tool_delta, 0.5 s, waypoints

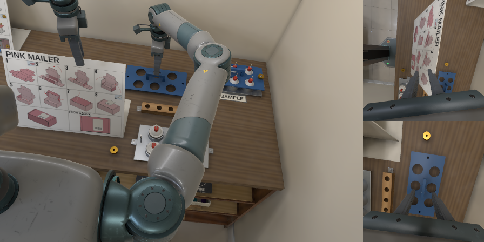R -6 848 820, 0 100 -1, 7 1 100, 56. L -252 628 622, 0 100 0, -20 0 98, 30. Base. Camera 950, 10 84 54, 99 -12 0

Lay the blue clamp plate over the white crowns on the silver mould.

R503499547499500501500 L500499500 B500500500
